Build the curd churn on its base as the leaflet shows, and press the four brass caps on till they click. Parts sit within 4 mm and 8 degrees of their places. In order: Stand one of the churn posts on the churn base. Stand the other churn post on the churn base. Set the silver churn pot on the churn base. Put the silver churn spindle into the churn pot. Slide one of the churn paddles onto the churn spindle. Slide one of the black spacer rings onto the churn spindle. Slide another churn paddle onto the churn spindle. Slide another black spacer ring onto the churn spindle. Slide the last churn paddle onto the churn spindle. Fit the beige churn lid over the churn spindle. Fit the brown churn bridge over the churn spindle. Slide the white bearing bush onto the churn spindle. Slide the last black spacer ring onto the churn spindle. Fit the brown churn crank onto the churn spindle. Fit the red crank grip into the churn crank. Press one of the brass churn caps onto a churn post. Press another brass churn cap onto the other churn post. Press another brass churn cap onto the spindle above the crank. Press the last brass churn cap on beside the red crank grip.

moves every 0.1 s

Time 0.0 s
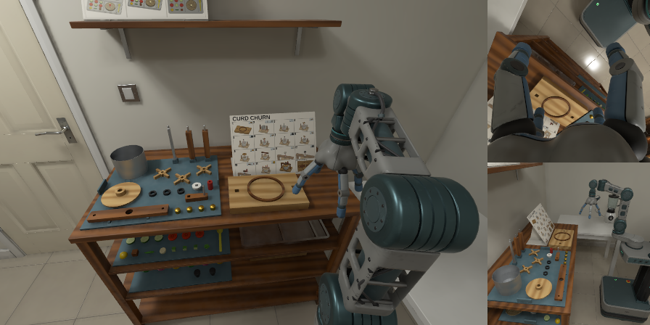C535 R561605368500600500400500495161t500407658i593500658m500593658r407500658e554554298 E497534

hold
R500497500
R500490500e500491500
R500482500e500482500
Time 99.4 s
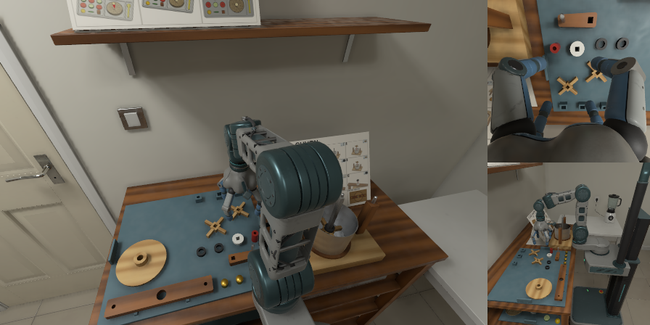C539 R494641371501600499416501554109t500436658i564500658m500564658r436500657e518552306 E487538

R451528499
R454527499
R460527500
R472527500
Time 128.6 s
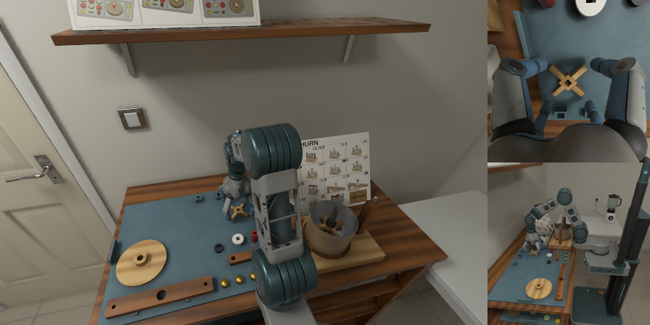C539 R494665389500600500415500552106t500438658i562500657m500563657r438500658e512559333 E487538

R500514500
R500510500
hold
hold
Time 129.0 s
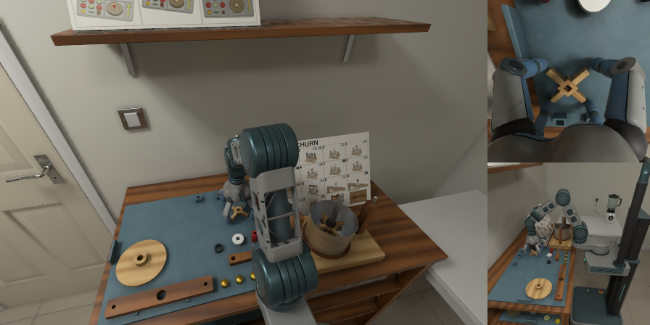C539 R494670389500600500415500552106t500438658i562500657m500563657r438500658e511560335 E487538

R500500500
hold
Rt500505500i494500500m500495500r504500500
hold
Rt500505500m500495500r504500500
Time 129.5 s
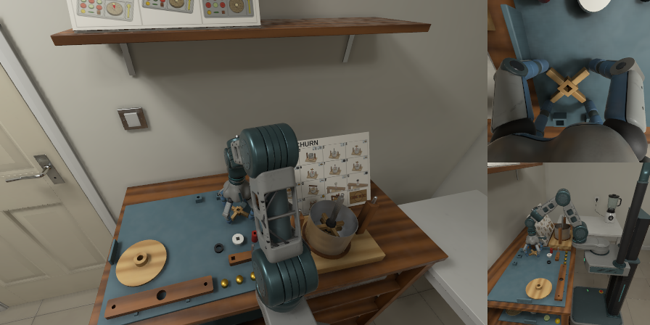C539 R494670389500600500415500552100t500441658i559500657m500560657r440500658e511560335 E487538

Rt500505500i495500500m500495500r505500500
Rt500505500i495500500m500495500r505500500
Rt500501500i495500500m500495500r505500500
Rt500502500i497500500m500496500r503500500
Rt500507499i489500499m500489499r511500499
Rt500513498i482500497m500482497r518500497
Rt500514498i480500497m500480497r521500497
R500499500m500480497
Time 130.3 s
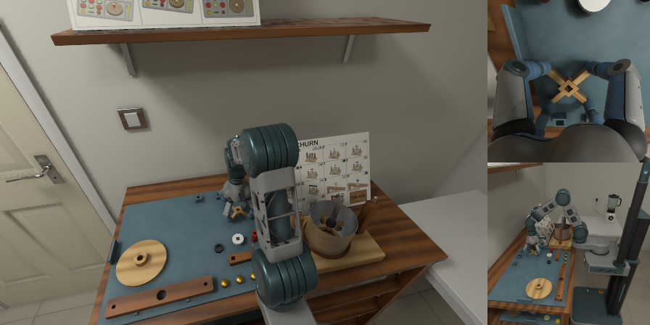C539 R494670389500600500415500552091t500446657i554500657m500555657r444500658e511560335 E487538

R500492500r520500497
R501483500
R506474497
R512468494
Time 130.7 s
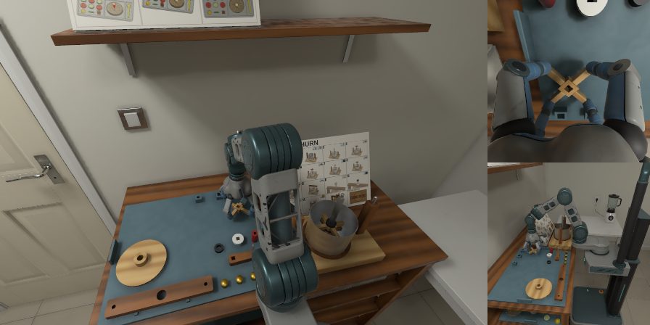C539 R495663389500600500415500552091t500446657i554500657m500555657r444500658e513558331 E487538

R522464490500498500500
R531461486499495500500
R536460483499492500500
R537461482499489500500
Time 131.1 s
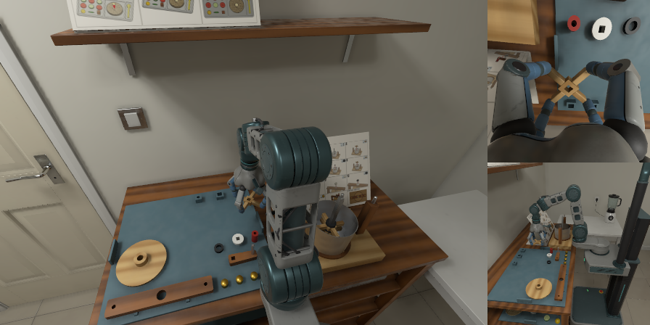C539 R506647384500600500411500546091t500446657i554500657m500555657r444500658e521554319 E487538

R538461483499485500500
R539461485499483500500
R540462486500482500500
R541463487500481499500
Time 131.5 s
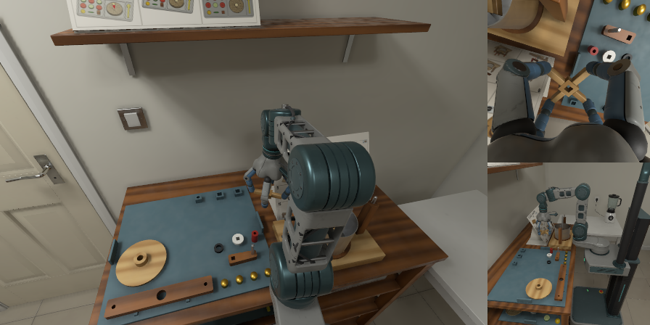C539 R522631377499600501403499524091t500446657i554500657m500555657r444500658e530552306 E487538

R542465487499481499500
R544467487499482499500
R545469485499482500500
R546470483499483500500
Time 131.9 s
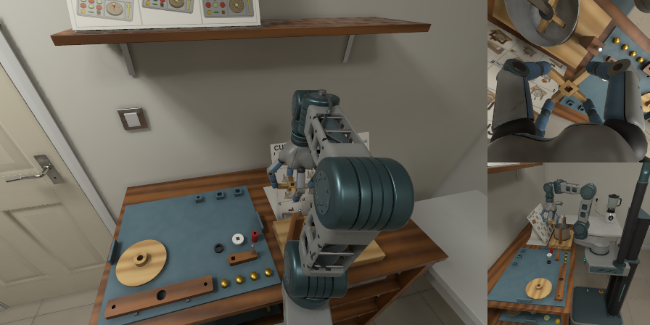C539 R540616371500600501400500497091t500446657i554500657m500555657r444500658e538553298 E487538

R546472481499487499500
R544474480499490499500
R539477481500493500500
R534479484e508501494
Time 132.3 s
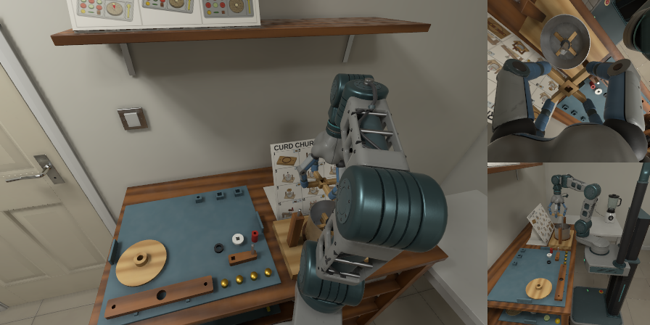C539 R559606363500600500402500481091t500446657i554500657m500555657r444500658e544553293 E487538

R527485488499499500500
R521492491
R513501495
R505508499
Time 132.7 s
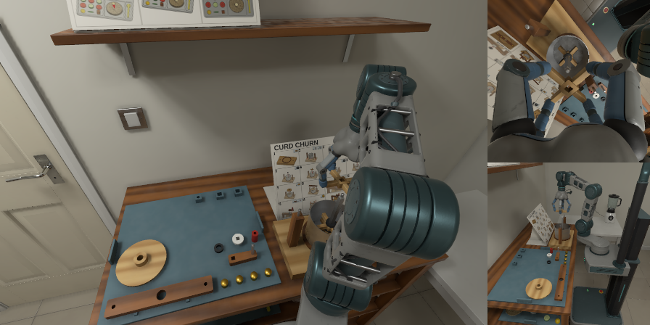C539 R568602359500600500402500480091t500446657i554500657m500555657r444500658e545553292 E487538

R499510502
R498508503
R498505501
R499504501
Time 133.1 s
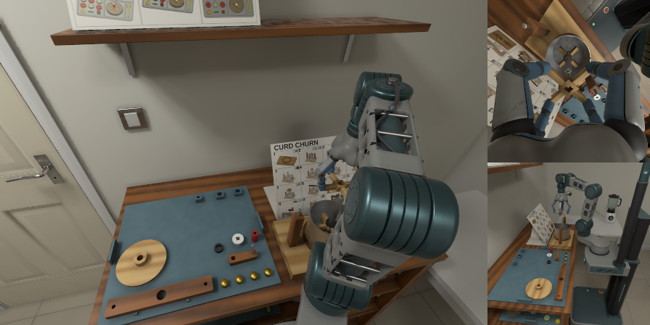C539 R567605359500600499402500481091t500446657i554500657m500555657r444500658e545553292 E487538

R499503501
R499502501
R499501500
hold
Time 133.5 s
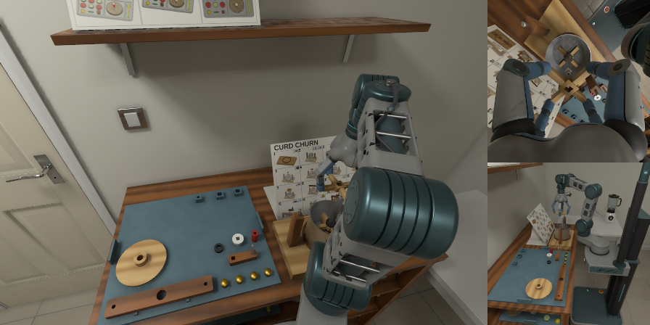C539 R567606360500600499402500481091t500446657i554500657m500555657r444500658e545553292 E487538

hold
hold
R504500498
R507501495
R509502494501500500500
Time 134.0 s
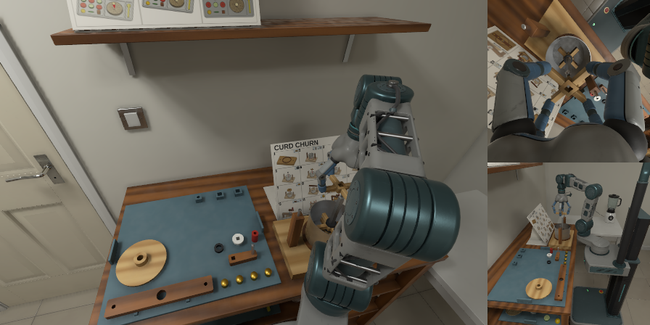C539 R569606359500600499402500480091t500446657i554500657m500555657r444500658e545553292 E487538

R509503494
R505504496
R502505499
R500505500
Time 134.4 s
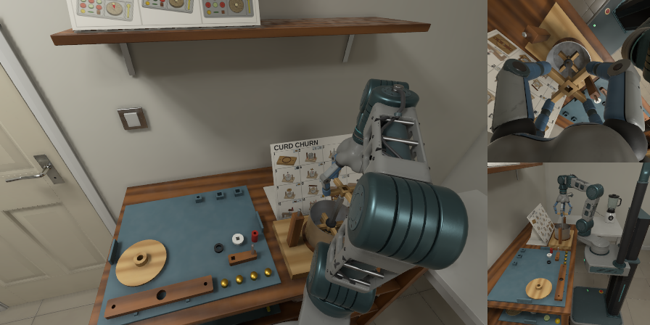C539 R571608357500600500402500480091t500446657i554500657m500555657r444500658e546554290 E487538

R500506500
R500507500
R500507500
R500508500
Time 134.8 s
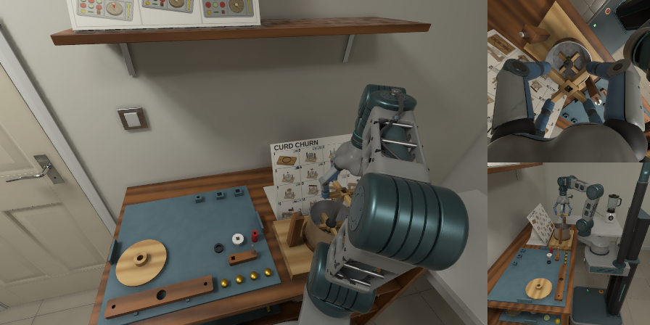C539 R571611357500600500402500480091t500446657i554500657m500555657r444500658e546554290 E487538

R500508500
R500508500
R500508500
R500505500
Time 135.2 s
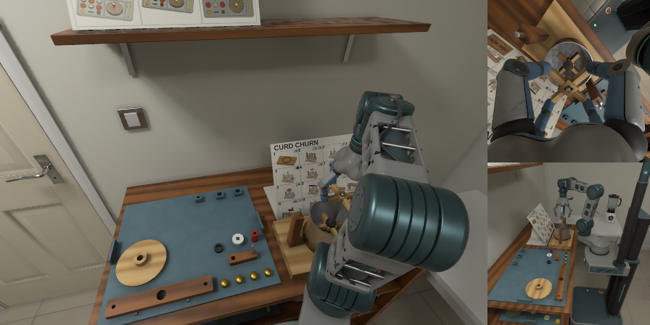C539 R571615357500600500402500481091t500446657i554500657m500555657r444500658e546554289 E487538

hold
hold
R499508500
R499518501
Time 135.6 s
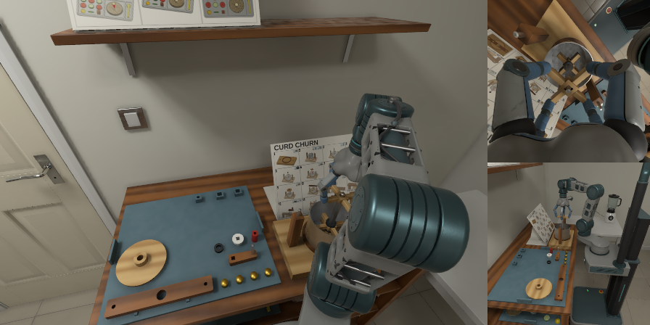C539 R571616357500600500402500481091t500446657i554500657m500555657r444500658e546554289 E487538

R500528501
R500533500
R500530499
R500524500
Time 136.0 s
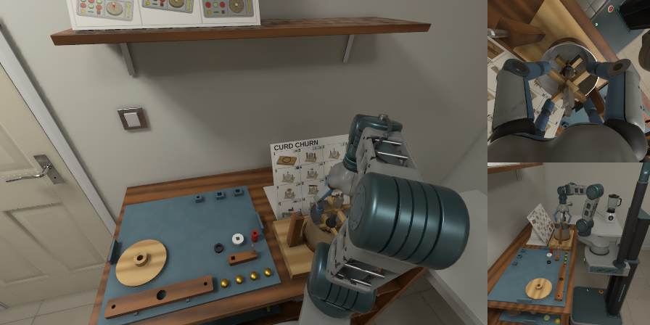C539 R571629357500600500402500480091t500446657i554500657m500555657r444500658e546554290 E487538

R500516500
R500510500
R500505500
hold
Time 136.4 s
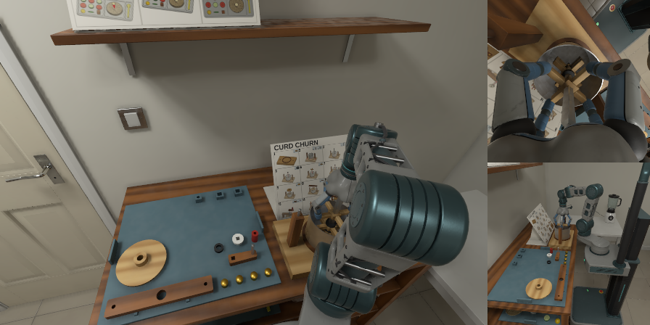C539 R571634357500600500402500480091t500446657i554500657m500555657r444500658e547553291 E487538

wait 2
Rt500506500i490500499m499490499r510500499
Rt500501500i499500500m500501500r501500500
Rt500498500i502500500m500502500r498500500
Rt500496500i504500500m500504500r496500500
Rt500494500i507500500m500505500r494500500
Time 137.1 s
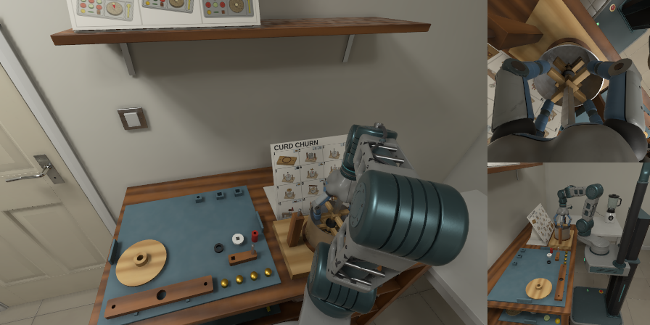C539 R571634357500600500402500480097t500442658i557500658m500559657r441500658e547553291 E487538

Rt500495500
Ri504500500m500502500r498500500
Ri501500500
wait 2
R500493500t500512500i488500500m500488500r511500500
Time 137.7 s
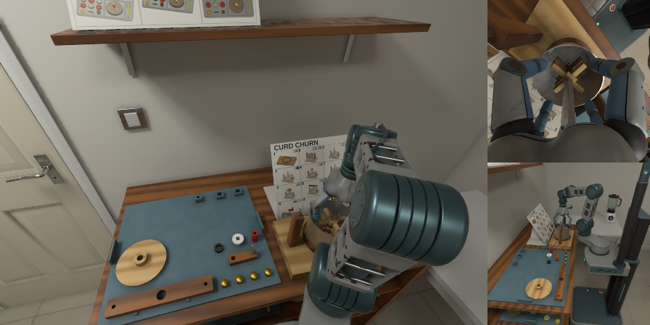C539 R571634357500600500402500480104t500438657i562500658m500561657r438500658e547553291 E487538

R500484500
R500475500t500512500i488500500m500488500r511500500
R500470500t500512500i488500500m500488500r512500500
R500471500t500512500i488500500m500488500r512500500
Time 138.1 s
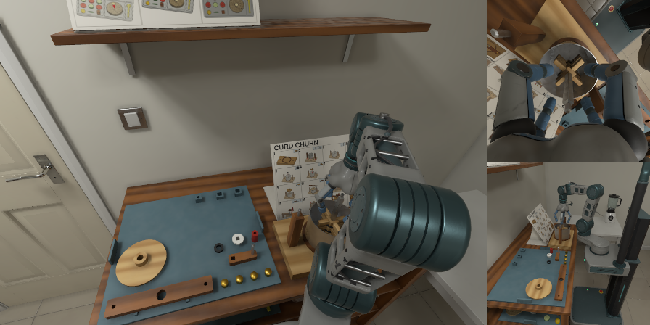C539 R571625357500600501402500481075t500454658i548500658m500547658r451500658e546554289 E487538

R499474500t500505500i489500500m500489500r513500500
R495479503t500505500i494500500m500495500r506500500
R489483507t500502499i498500499r502500499
R477487514t500506499i493500498m500493498r507500498
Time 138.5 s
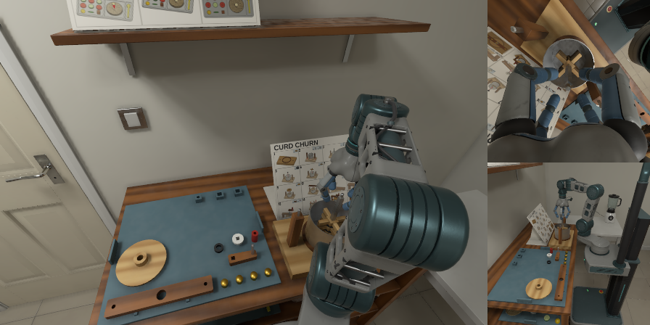C539 R568615358500600501402500481057t500462657i538500658m500538658r461500658e546554290 E487538

R465491519499501500500t500501500i499500500m500499500r502500500
R455498519499503500500t500503500i495500499m500495499r506500499
R449503516500504500500t500499501i502500501m500502501r499500501e483499510
R447507509500506500500r499500500
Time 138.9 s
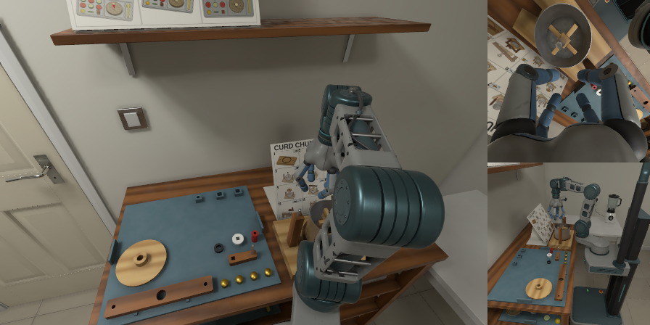C539 R551614366500600500401500484051t500465657i534500657m500534657r466500657e541553295 E487538

R446510501501508500500t500499500
R447512493501509501500m500501500
R448513488500509501500
R449514486500510501500
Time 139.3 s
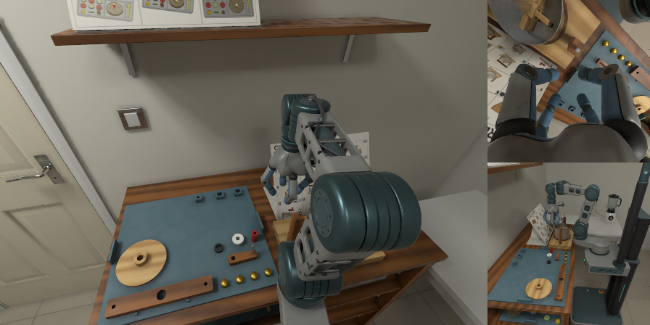C539 R528618364500600500400500497054t500464657i536500658m500536658r464500657e534554292 E487538

R449515485500511501500
R449515484500511501500
R449514485500512500500
R448514487500512500500
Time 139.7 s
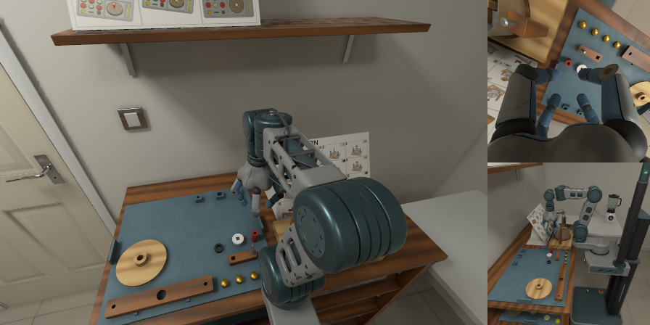C539 R506625358501600500401501514054t500464657i536500658m500536657r464500657e529555289 E487538

R448514489500512501500
R448515490500512501500
R448514490500512501500
R447514490500511501500
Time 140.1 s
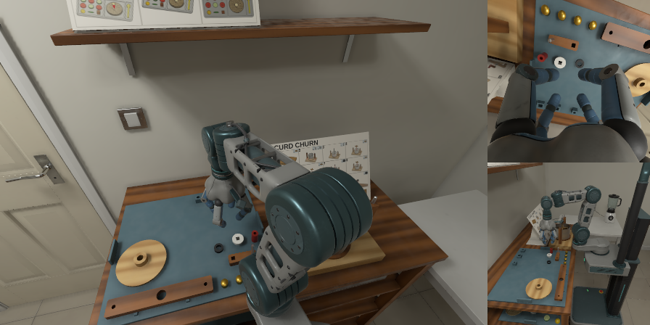C539 R484631353501600500405501531054t500464657i536500658m500536657r464500657e520553292 E487538

R448515489500511501500
R448515489500511501500
R448515489500510501500
R448515488500509501500
